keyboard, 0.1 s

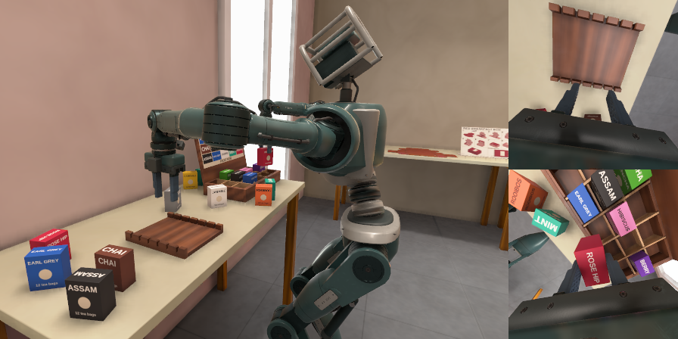R 57 207 1351, 0 100 -1, -71 1 70, 43. L -247 253 771, 0 100 1, 87 1 -49, 51. Base. Camera 405, 0 22 98, 100 -2 0

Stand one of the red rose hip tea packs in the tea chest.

R> d5 w23 q3 x1
